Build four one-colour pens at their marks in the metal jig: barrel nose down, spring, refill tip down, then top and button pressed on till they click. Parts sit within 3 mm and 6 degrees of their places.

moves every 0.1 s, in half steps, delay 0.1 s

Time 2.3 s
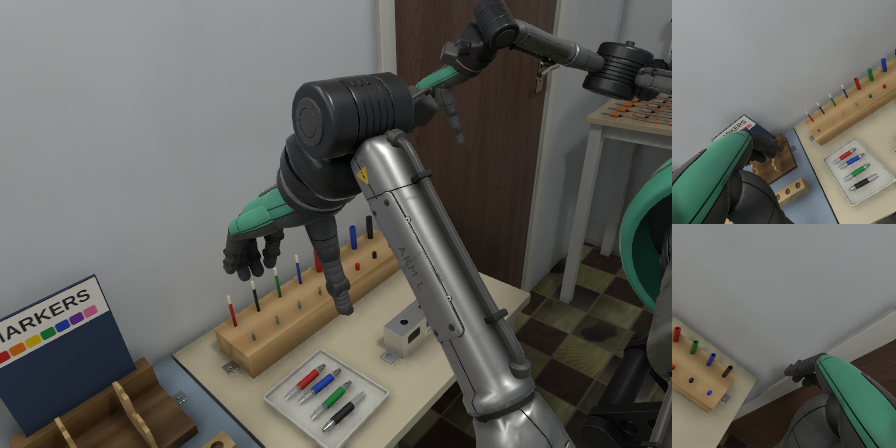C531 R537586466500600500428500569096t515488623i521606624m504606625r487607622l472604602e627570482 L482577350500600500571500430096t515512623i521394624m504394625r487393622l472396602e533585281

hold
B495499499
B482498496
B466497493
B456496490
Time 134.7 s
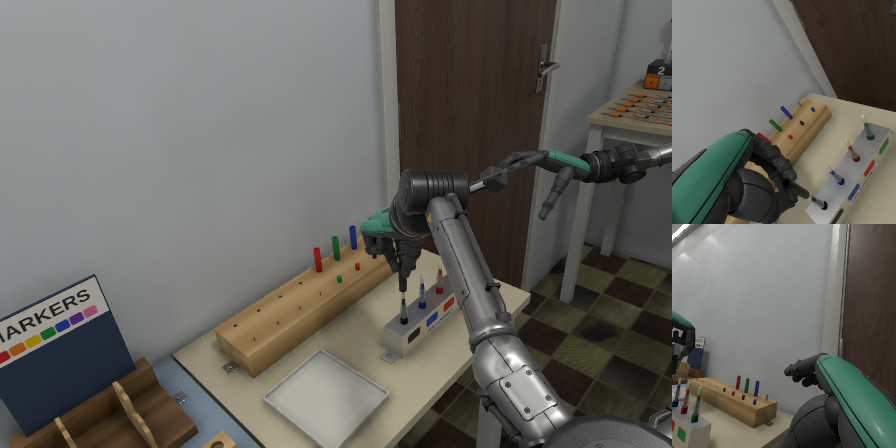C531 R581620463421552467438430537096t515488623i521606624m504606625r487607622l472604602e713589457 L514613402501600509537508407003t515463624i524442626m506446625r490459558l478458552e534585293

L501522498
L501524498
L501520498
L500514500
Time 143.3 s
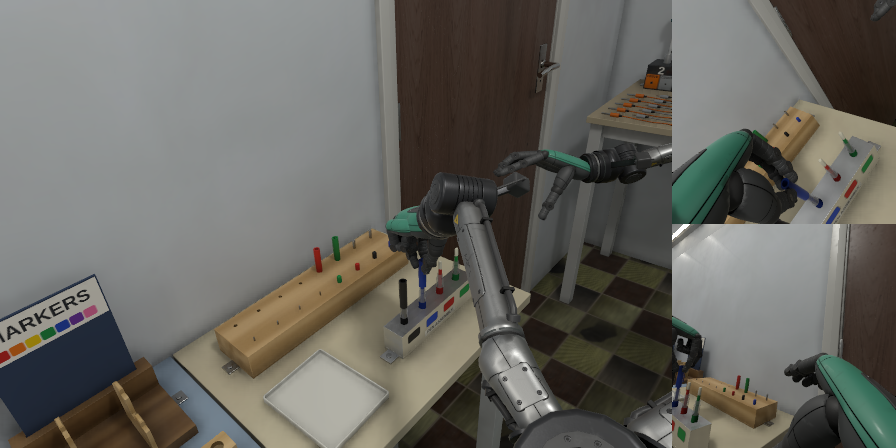C531 R581620463421552467438430537096t515488623i521606624m504606625r487607622l472604602e713589457 L524619410498599511536511407003t514463624i524444626m506445625r490458558l478459552e534593299

L499510502
L499510502
L500508500
hold
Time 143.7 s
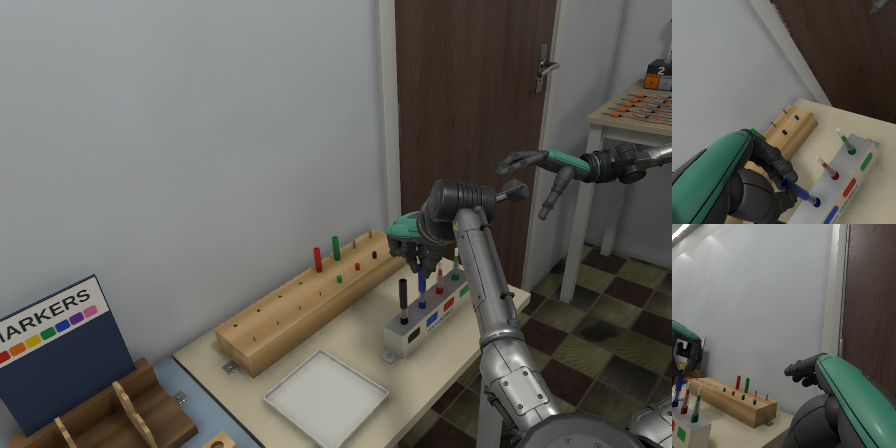C531 R581620463421552467438430537096t515488623i521606624m504606625r487607622l472604602e713589457 L524621411498599511536511407003t514463624i524444626m506445625r490458558l478459552e534593300

hold
hold
Lt501496499i499503499m500501499
L500500500t500499500i500501500m500501500
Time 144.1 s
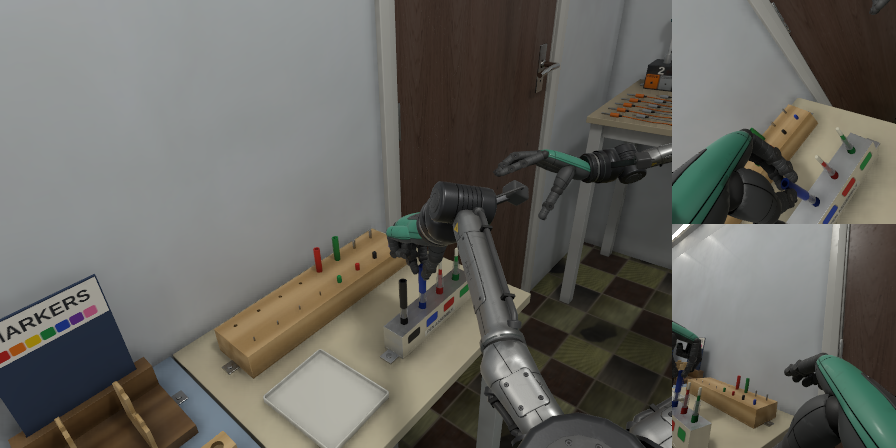C531 R582620463421552467438430537096t515488623i521606624m504606625r487607622l472604602e713589457 L524622411498599511536511407003t514463624i524444626m506445625r490458558l478459552e535593299

Lt500501500i500499500m500499500
Lt500501500i500498500m500498500
Lt500502500i500498500m500497500
L500498500t500503500i500497500m500497500
Lt500507500i500491499m500492500r500500502l500501502
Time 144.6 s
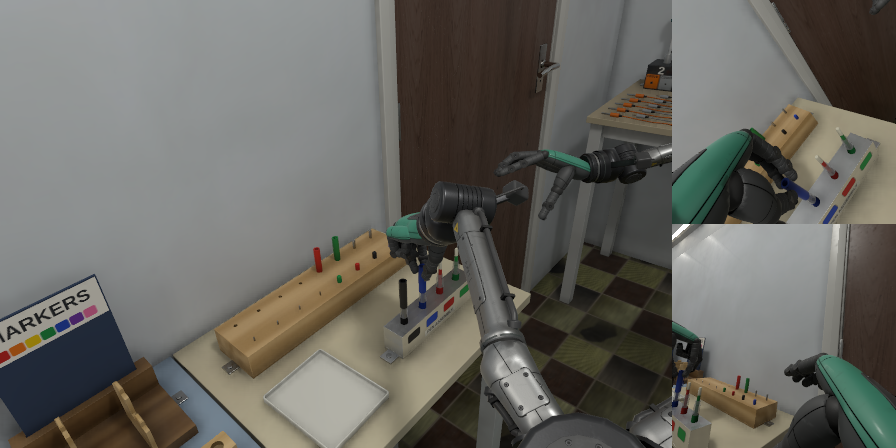C531 R581620463421552467438430537096t515488623i521606624m504606625r487607622l472604602e713589457 L524622411498599511536511407008t514465625i524442626m506442625r490458558l478459552e535593299

L500494500i499492499m500492500r500500504l500501504
L500476500i499495499m500495500r500501503l500501503
L500458500t501501500i500499500m500499500r500500502l501502503
L497450503500498500500i500501500r500500502l501501503
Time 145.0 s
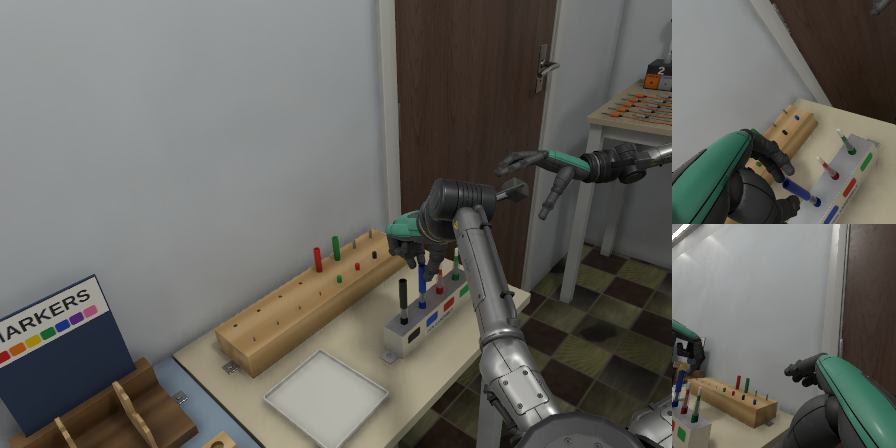C531 R581620463421552467438430537096t515488623i521606624m504606625r487607622l472604602e713589457 L524620410498599511536511407022t514471625i523434625m506434625r490459561l478460555e534593300

L488452509498496499500r500500502
L465470526498492499500r500500502
L442490545498486499500r500500502l500500502
L427508557498482499500
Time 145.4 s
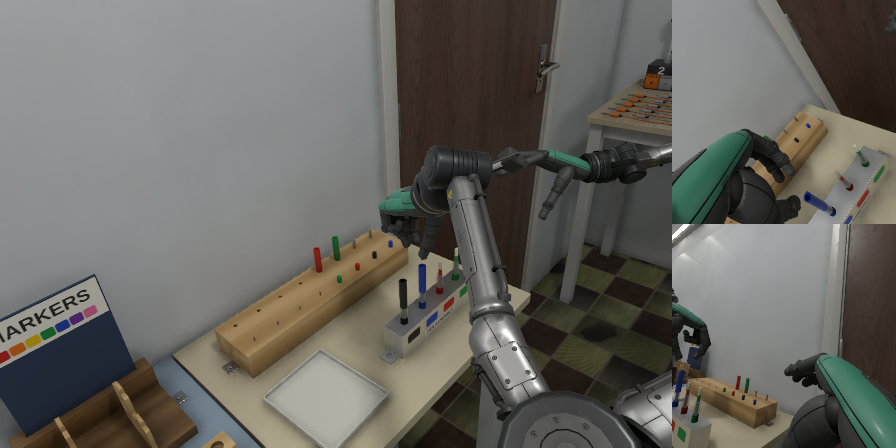C531 R582620463421552467438430537096t515488623i521606624m504606625r487607622l472604602e713589457 L520610413498599510539510408021t515471625i524435625m506435625r490459563l479461558e532592305

L422516559499480502500r500500502
L420522559499478502500r500501501
L421522561499478502500
L421522561499480504500
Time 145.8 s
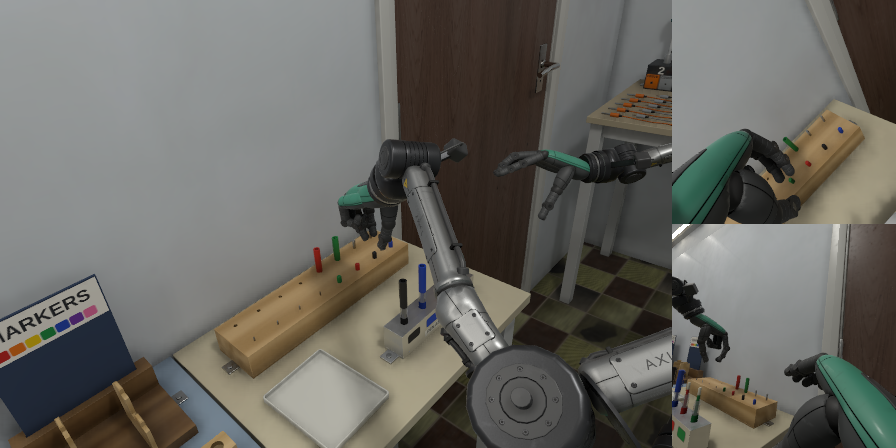C531 R581620463421552467438430537096t515488623i521606624m504606625r487607622l472604602e713589457 L501614427498600508553508416021t515471625i523435625m506435625r490459566l479461560e531594325

L421524561499480504500e504484578
L423530558499480502500
L428536553499480502500
L448542539499486504500
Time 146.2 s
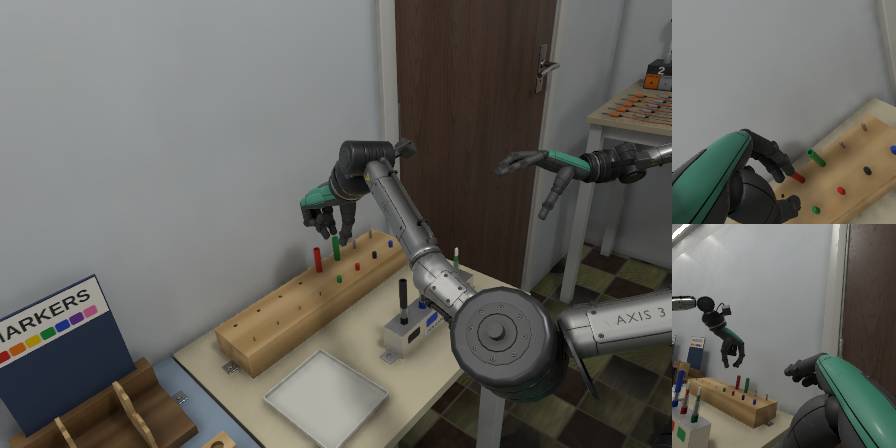C531 R581620463421552467438430537096t515488623i521606624m504606625r487607622l472604602e713589457 L487619438496600506563507423021t515471625i523435625m506435625r490460566l479461560e532591338

L469542521501492504500
L485540507
L496534501
L498518499
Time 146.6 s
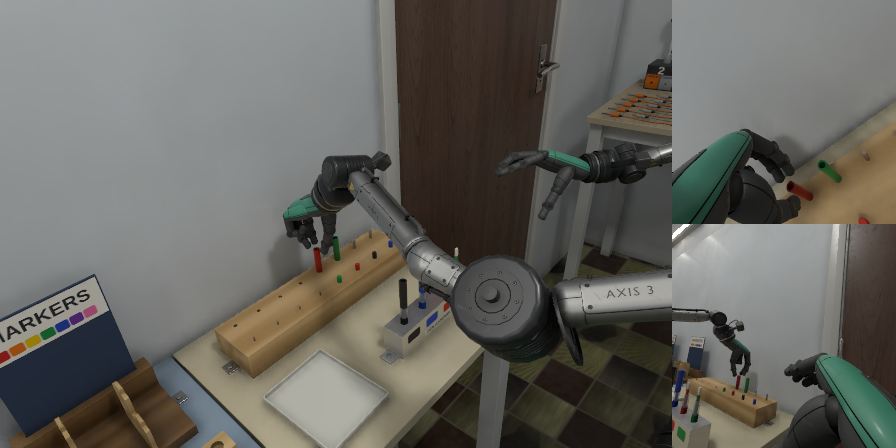C531 R581620463421552467438430537096t515488623i521606624m504606625r487607622l472604602e713589457 L479628443495600505569507428021t515471625i523435625m506435625r490460566l479461560e535591347

L500506500
hold
hold
Lt500497500i500502500m500503500
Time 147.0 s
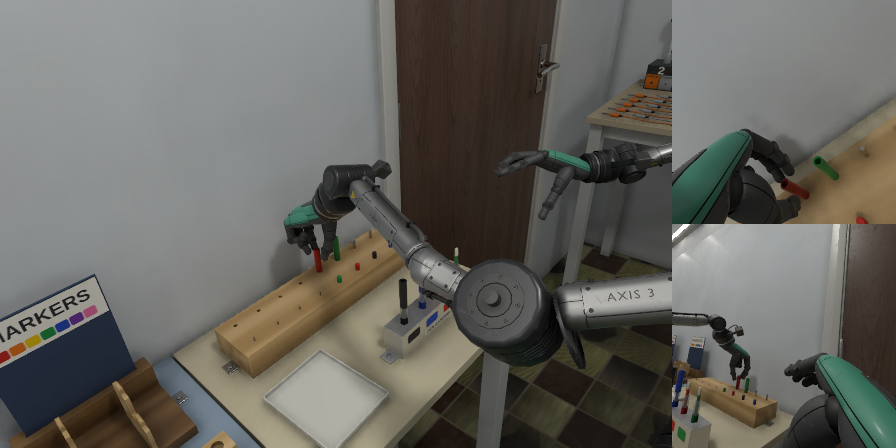C531 R581620463421552467438430537096t515488623i521606624m504606625r487607622l472604602e713589457 L479630444494600506569508428021t515471625i523435625m506435625r490460566l479461560e535592347

Lt500495500i500505500m500505500
Lt500495500m500505500
Lt500495500i500505500m500505500
Lt500495500i500505500m500505500
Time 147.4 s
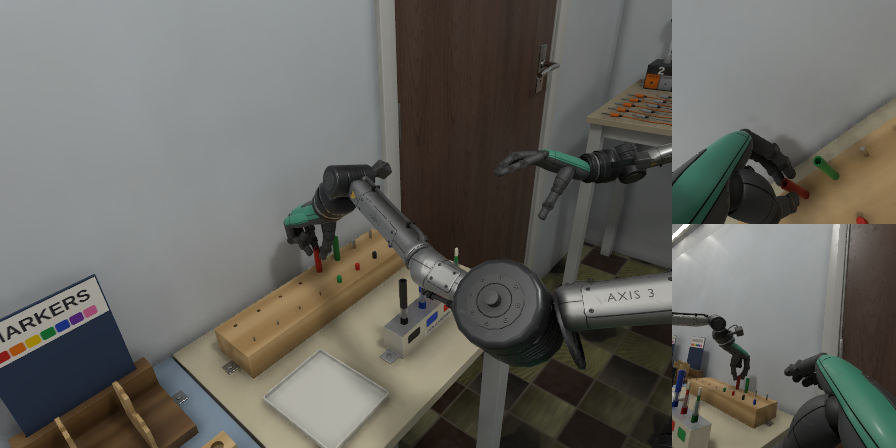C531 R581620463421552467438430537096t515488623i521606624m504606625r487607622l472604602e713589457 L479630444494600506569508428012t515466625i524439625m506440625r490460566l479461560e535592347

Lt500495500i500505500m500505500
Lt500500499i500505500m500505500
Lt500496498i500501499m500501499
Lt501491497i499502498m500502498r500500498l500499498
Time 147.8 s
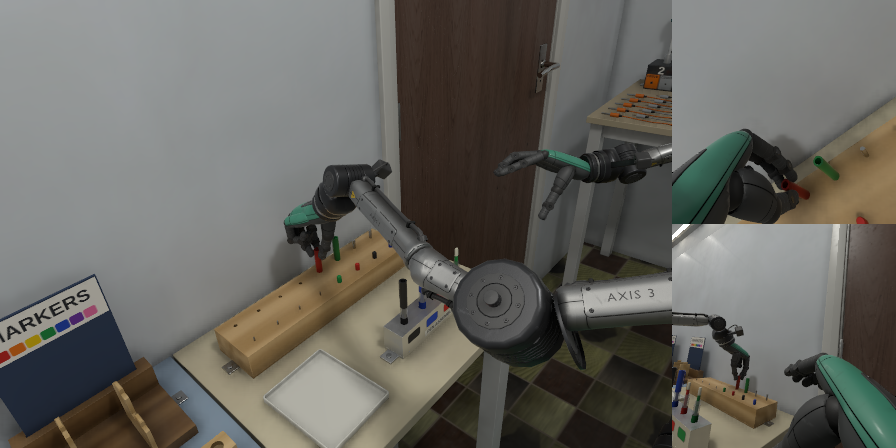C531 R582620463421552467438430537096t515488623i521606624m504606625r487607622l472604602e713589457 L479630443494600506569508428006t515465625i524444626m506444626r490460566l479461560e535592347

Li499501499r500500497l501500497
L500498500i499503499l501500497
L500494500t500494498m500504498r500500497l501499497
L500488500r500500497l500500497
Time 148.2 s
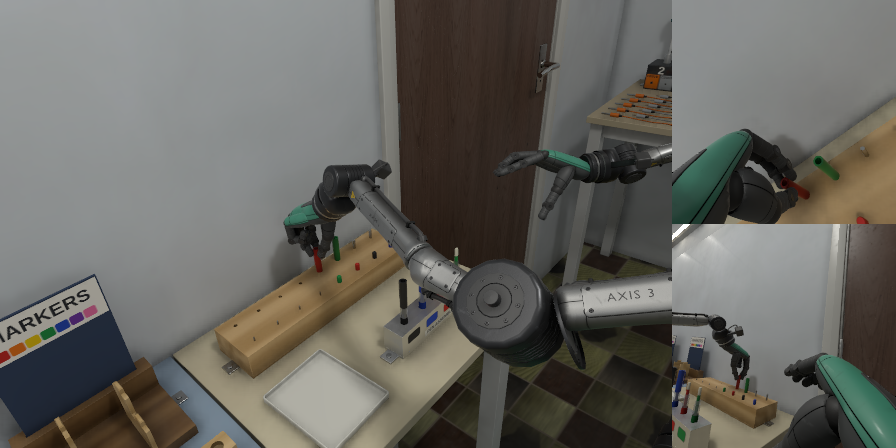C531 R581620463421552467438430537096t515488623i521606624m504606625r487607622l472604602e713589457 L479630443494600506569508428005t516462624i524442625m506443625r490460563l479461557e535592347

L501480498l500500498
L501472498m500503499r500499497l500499498
L500468500t500495499
L502464501t499496499i500503499m500502499r499499499
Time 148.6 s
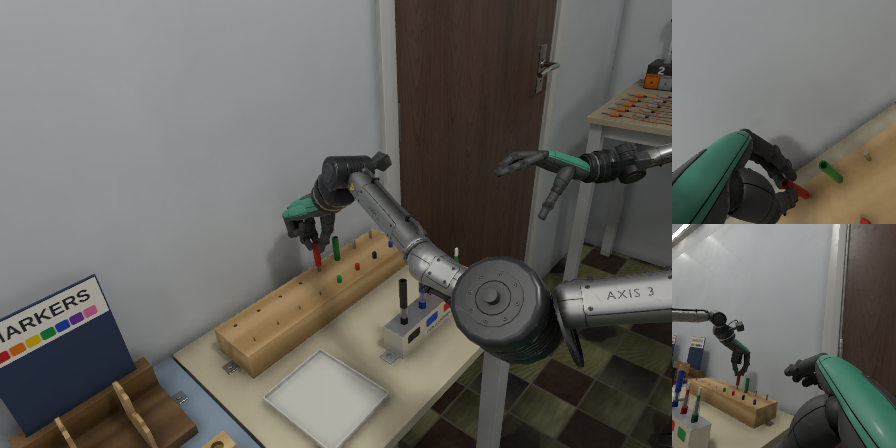C531 R581620463421552467438430537096t515488623i521606624m504606625r487607622l472604602e713589457 L479625443494600506569508428005t516463624i524443625m507443625r491459559l479460554e535591347

L508460496r499499500
L520456490500504500500l500500501
L548458477500510500500
L574464465498516499500
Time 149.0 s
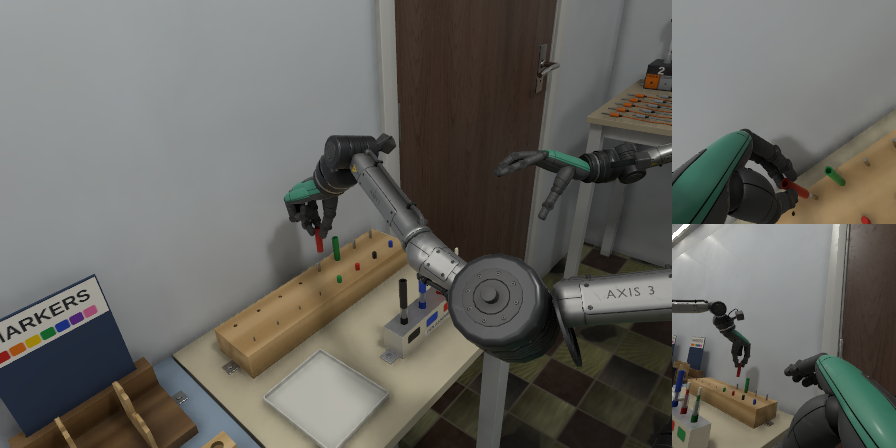C531 R581620463421552467438430537096t515488623i521606624m504606625r487607622l472604602e713589457 L482617442494600506567508426005t515463624i524443625m507443625r490459559l479459554e533589346

L589470457498518499500e487514436
L596476455498520499500t501494498e489510435
L598482456498520499500t501493498i499503499m499503499l500500499
L598482456499520497500r500499499
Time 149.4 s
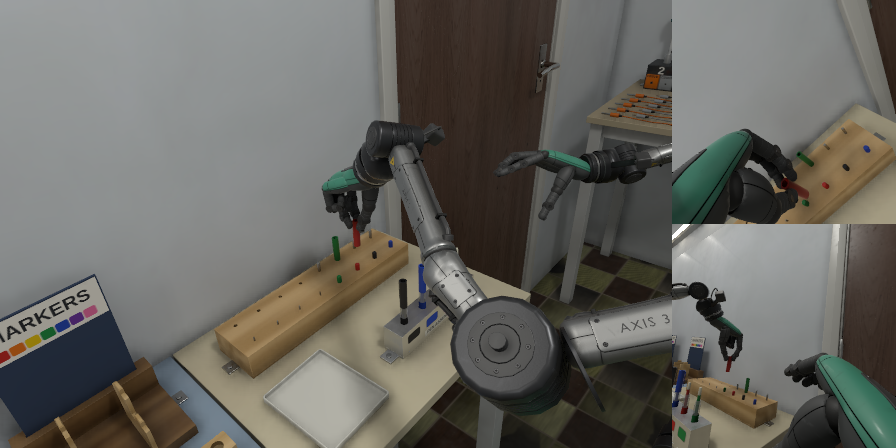C531 R581620463421552467438430537096t515488623i521606624m504606625r487607622l472604602e713589457 L501611433494600506556508418005t515463624i524443625m507443625r490458559l478459554e531592333

L596482455499522497500
L596482455498522499500
L594490457498520499500r500500499l501499499
L588500461498518499500
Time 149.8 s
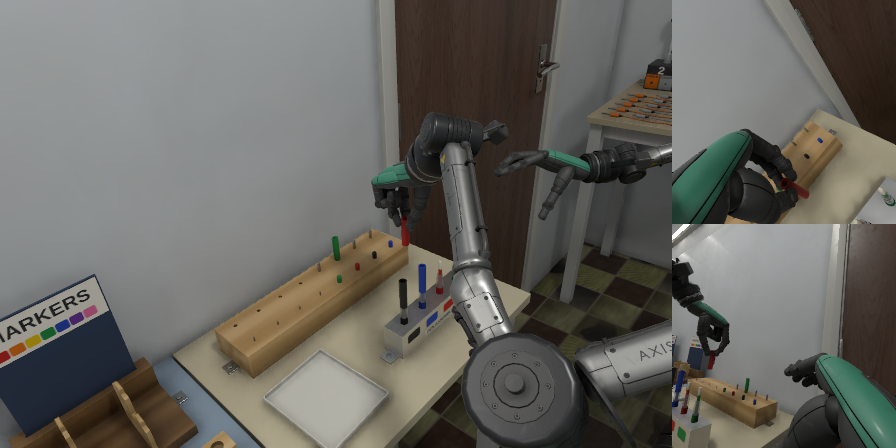C531 R581620463421552467438430537096t515488623i521606624m504606625r487607622l472604602e713589457 L522607424494600506543508410004t516463624i524443625m506443625r490458558l478459553e531593322

L561514473499512497500
L533526484499508497500
L513520494
hold
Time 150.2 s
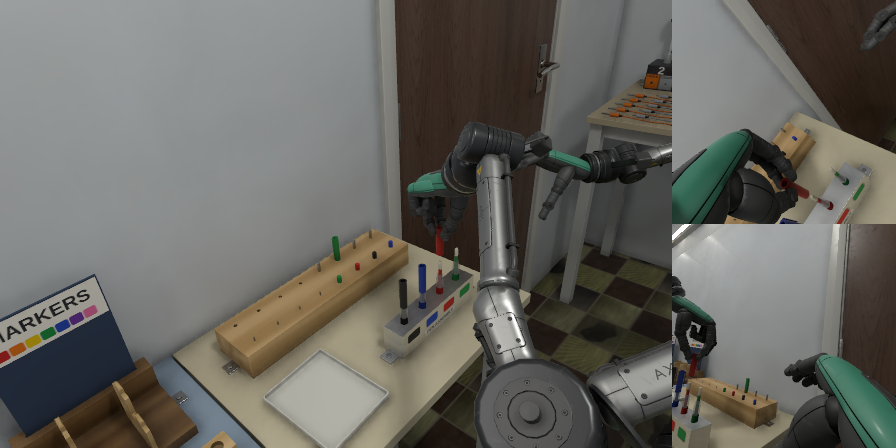C531 R581620463421552467438430537096t515488623i521606624m504606625r487607622l472604602e713589457 L533610419495600506536507407004t516463624i524443625m506443625r490458558l479458552e532595315

hold
L502500501
hold
L502508501
L502514501
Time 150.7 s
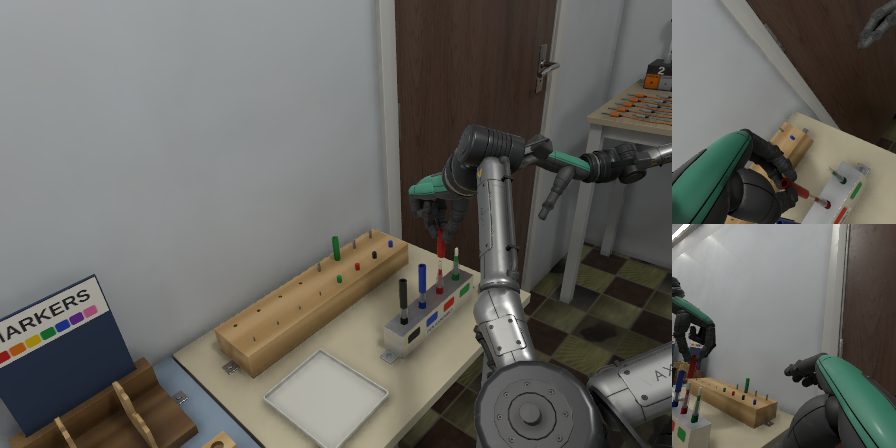C531 R582620463421552467438430537096t515488623i521606624m504606625r487607622l472604602e713589457 L533611419496600506536507407004t516463624i524443625m506443625r490458558l479458552e532595315

L501516498
L499514497
L500516500
L500520500
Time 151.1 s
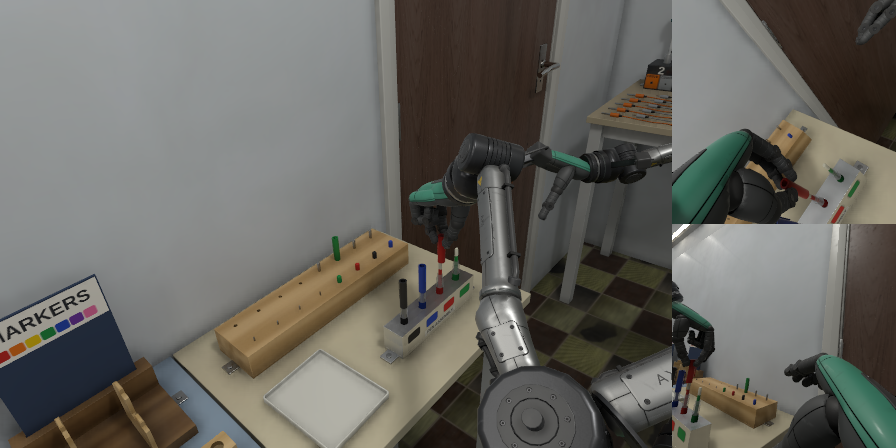C531 R581620463421552467438430537096t515488623i521606624m504606625r487607622l472604602e713589457 L533614419496600506536507407004t516463624i524443625m506443625r490458558l479458552e533596314

L500522500
L500522500t499494499i499504499
L500520500
L500514500
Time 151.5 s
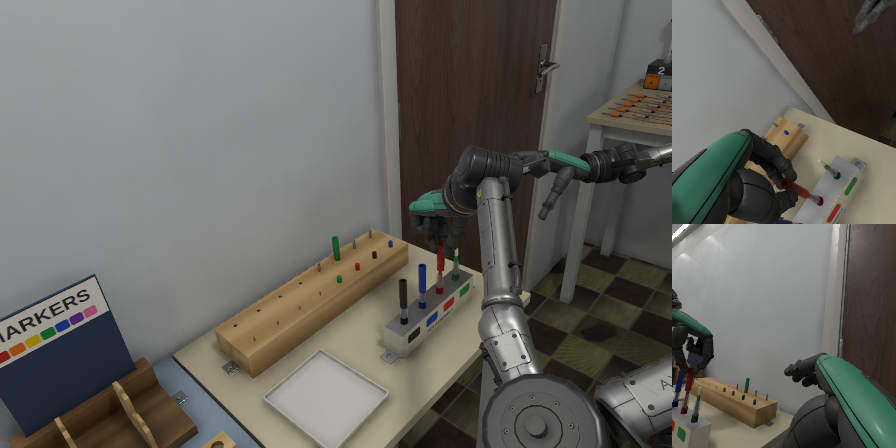C531 R581620463421552467438430537096t515488623i521606624m504606625r487607622l472604602e713589457 L533618419496600506536507407004t516463624i524443625m506443625r490458558l479458552e534598313

L498510499
L497508497503500499500
L497506497
hold
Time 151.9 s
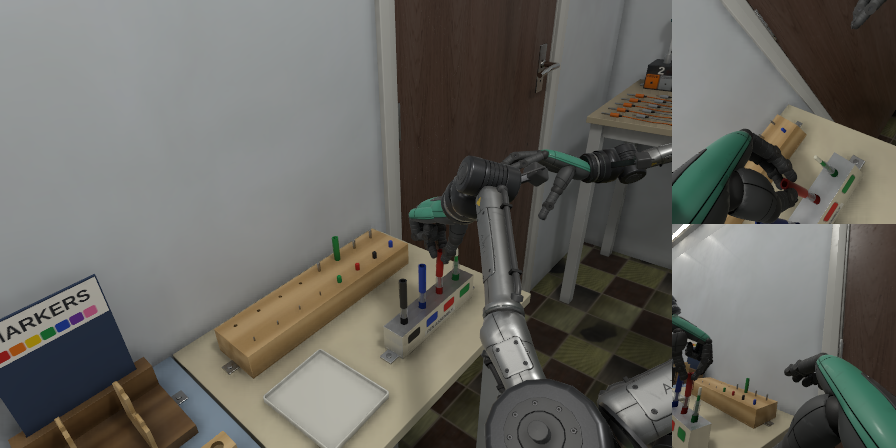C531 R582620463421552467438430537096t515488623i521606624m504606625r487607622l472604602e713589457 L533621419496600507536508407004t515463625i524443625m506443625r490458558l479458552e534598312

hold
hold
L500500500t500497499i500502500m500502500
Lt500501500i500501500m500501500
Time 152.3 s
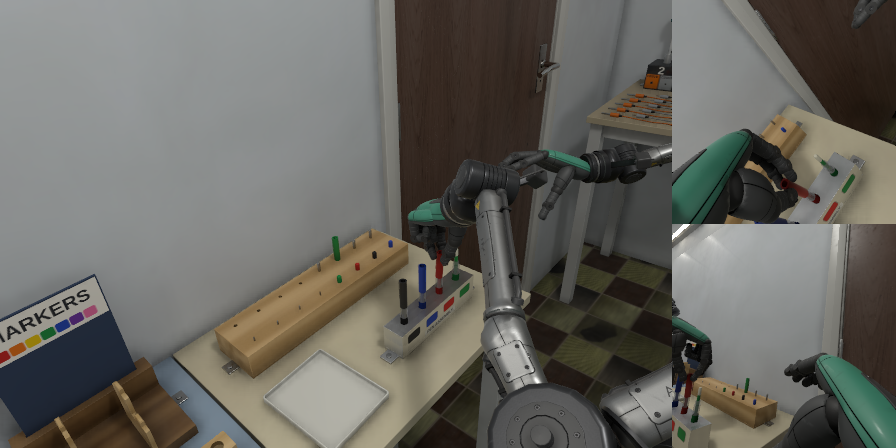C531 R581620463421552467438430537096t515488623i521606624m504606625r487607622l472604602e713589457 L533621419496600507536508407004t515463625i524443625m506443625r490458558l479458552e534598311

Li500499500m500499500
Lt500501500i500498500m500498500
Lt500502500i500497500m500497500
L500498500t500503500i500497500m500497500
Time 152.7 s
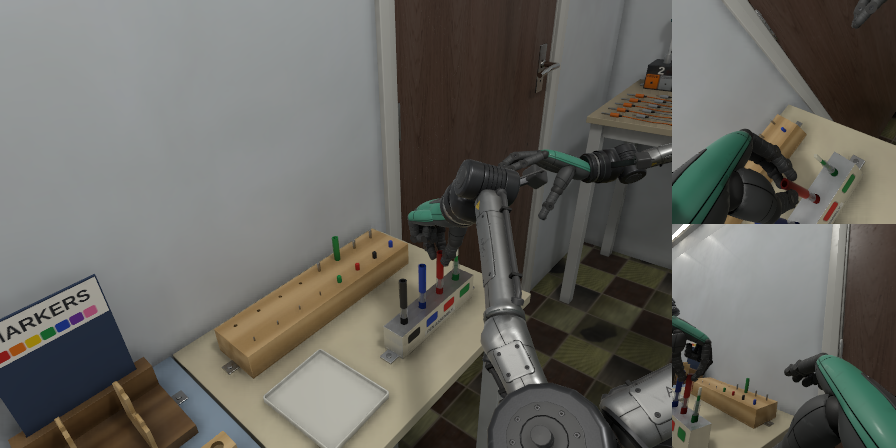C531 R581620463421552467438430537096t515488623i521606624m504606625r487607622l472604602e713589457 L533621419496600507536508407008t515465625i524442626m506442626r490458558l479458552e534598311

Lt500507500i500493500m500493500r500501502l500501502
L500494500i500495500m500495500r500502504e496492501
L502476501r500503504l501503503
L500458500r500502504l501502503
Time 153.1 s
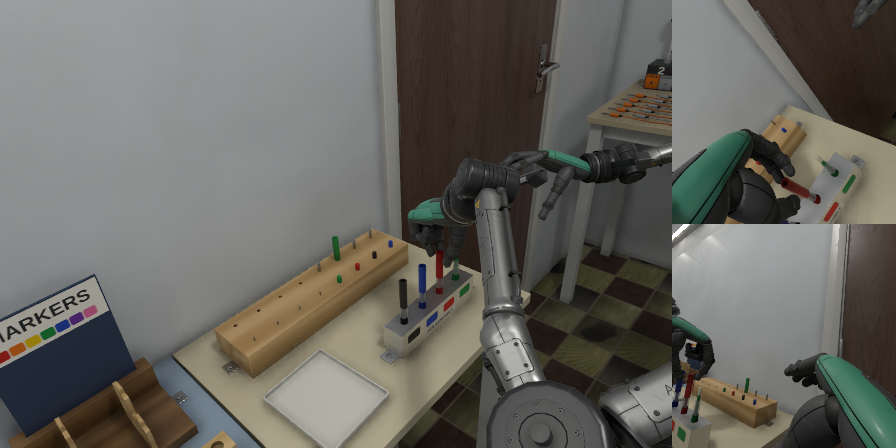C531 R581620463421552467438430537096t515488623i521606624m504606625r487607622l472604602e713589457 L533620419496600507536508407020t515471625i524436626m506436626r490459560l478460554e534598311

L497450503501498498500m501500500r500500502l501502503
L488454509r500500502l500500502
L465470528500492500500r500500502l500500502
L442490545500488500500r500500502
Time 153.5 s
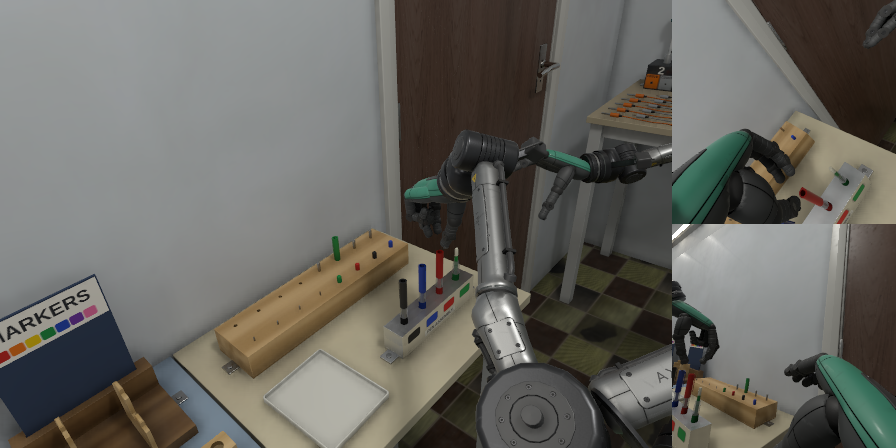C531 R582620463421552467438430537096t515488623i521606624m504606625r487607622l472604602e713589457 L531611420497600507537508408021t515472625i524435626m507435626r490461564l479462557e532595314

L428508555500484500500
L420516559500484500500r500499501l500499501
L419522561500484500500
L419522561501482503500
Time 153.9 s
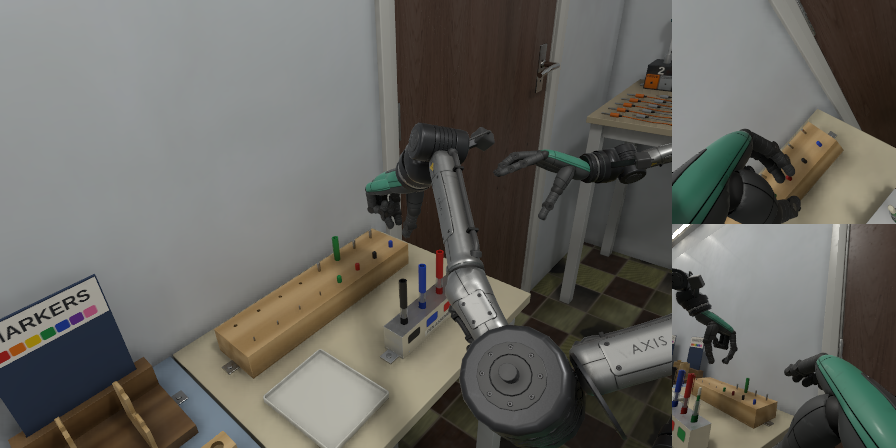C531 R581620463421552467438430537096t515488623i521606624m504606625r487607622l472604602e713589457 L515612432497600506548507412021t515472625i524435626m507435626r490460565l479461559e532595326

L419524561501482503500
L422524559501482503500
L423530558501484503500
L428536555501484503500
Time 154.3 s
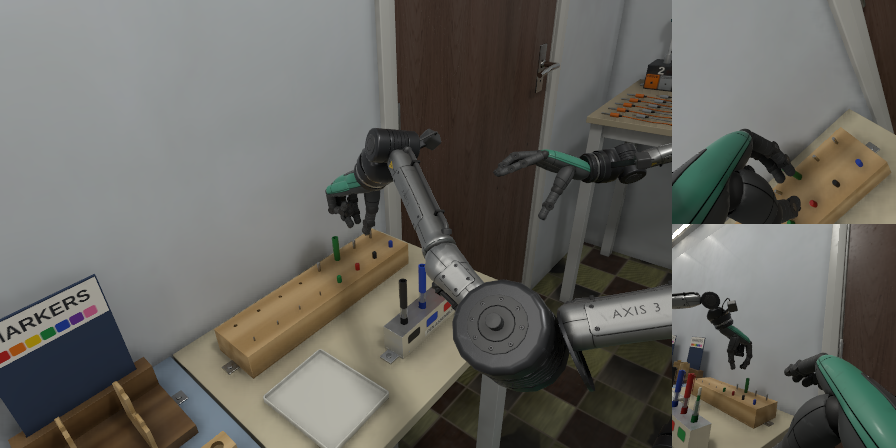C531 R581620463421552467438430537096t515488623i521606624m504606625r487607622l472604602e713589457 L496619446496600506559507420021t515472625i524435626m507435626r490460566l479461559e534592344

L448542539501488503500
L471544522
L487540508501496503500
L495532502
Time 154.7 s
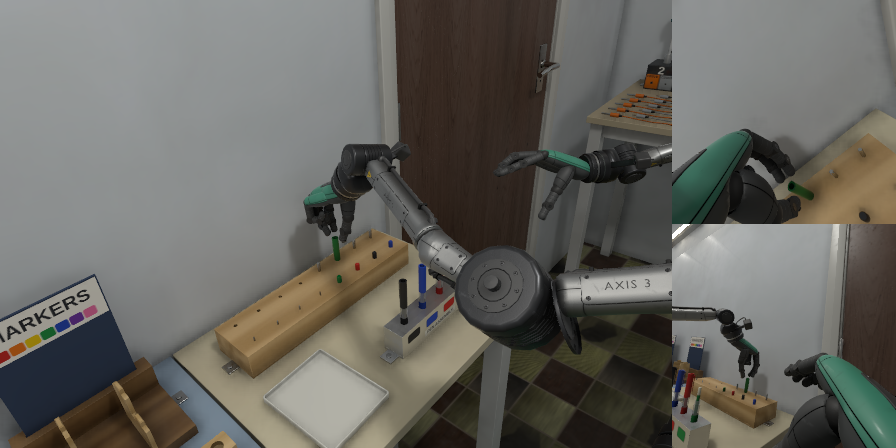C531 R581620463421552467438430537096t515488623i521606624m504606625r487607622l472604602e713589457 L488626452495600505564507423021t515472625i524435626m507435626r490460566l479461559e537591352

L498518499
hold
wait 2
Lt500493500i500506500m500506500
hold
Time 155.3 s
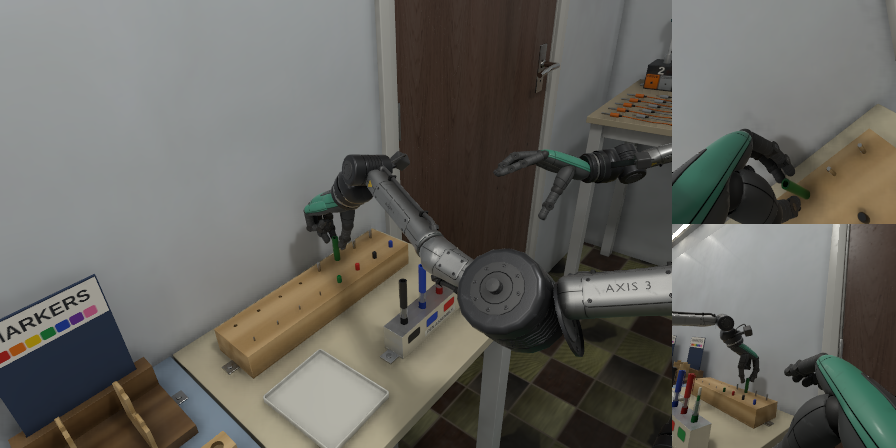C531 R581620463421552467438430537096t515488623i521606624m504606625r487607622l472604602e713589457 L488630452495600506564508424021t515472625i524435626m507435626r490460566l479461559e538592352

Lt500493500i500506500m500506500
Lt500494500i500507500m500506500
Lt500494500i500506500m500506500
Lt500497499i499503499m500502499
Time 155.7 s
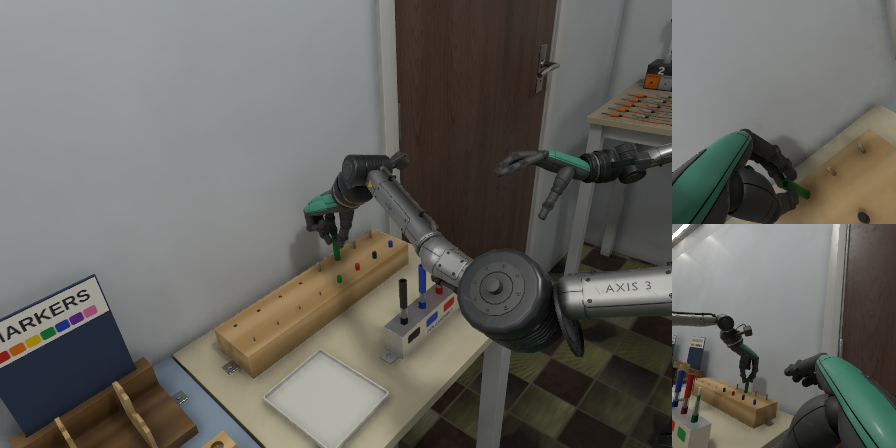C531 R581620463421552467438430537096t515488623i521606624m504606625r487607622l472604602e713589457 L488630452495600506564508424006t515464625i525443626m507443626r490460566l479461559e538592352

Lt501492497i499503498m499502498
Lt501489496i499504498m499503498r500500497l501500497
L500498500t501490497
L502492501i498505498m500504498r500500497
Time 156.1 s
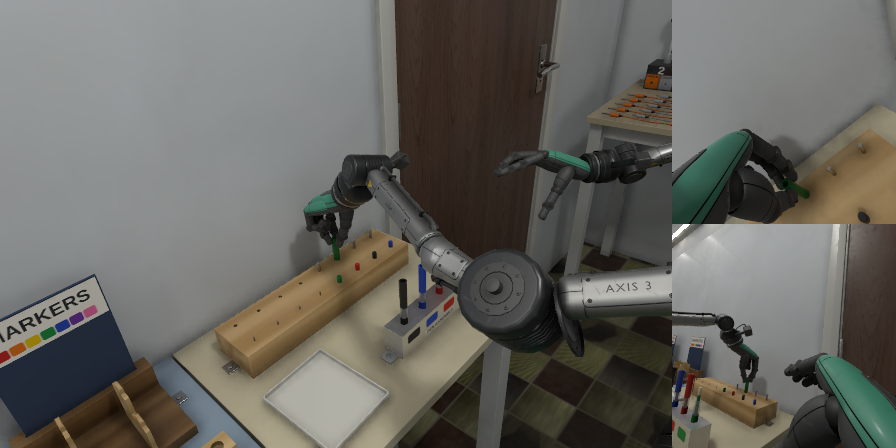C531 R581620463421552467438430537096t515488623i521606624m504606625r487607622l472604602e713589457 L488630452495600506564508424004t515463625i524443626m506444625r490460565l479461559e538592352

L502484501i498506498r500500497l500500498
L501476498e492486497
L501470498m500503499r500500497l500499498
L500468500
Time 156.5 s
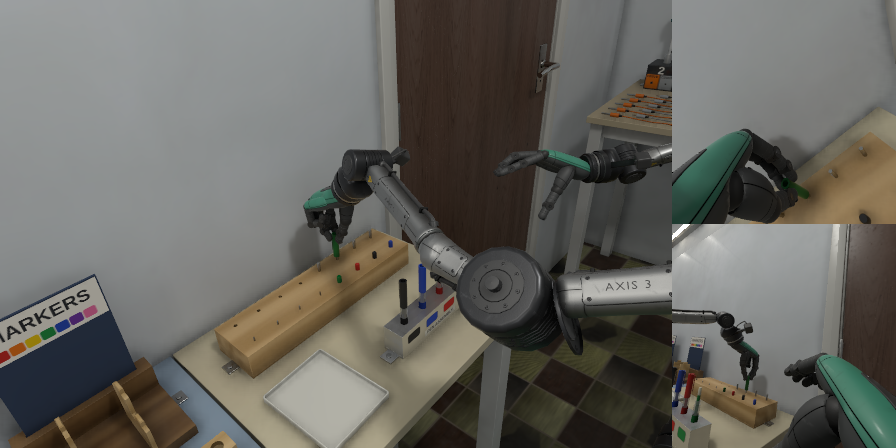C531 R581620463421552467438430537096t515488623i521606624m504606625r487607622l472604602e713589457 L488626452495600506564508424003t515462625i524444626m506444625r490460561l479461555e537590352

L504464499501502498500
L513456494r500499498l500499498
L533456484498506499500
L563460471497512501500
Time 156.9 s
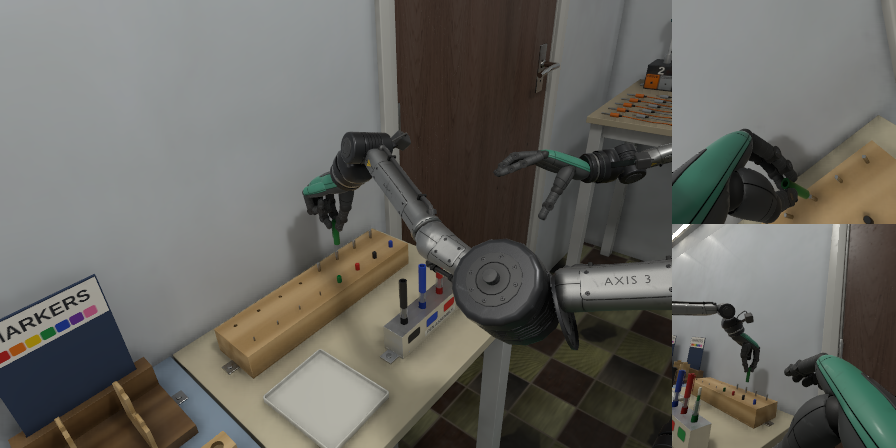C531 R581620463421552467438430537096t515488623i521606624m504606625r487607622l472604602e713589457 L490618451495600506564508423003t515462625i524444626m506444625r490459559l479459553e535589350

L586468460499516502500r499499499
L594474457500516500500
L596478455498516499500e490514450
L598480456498518499500e490508456
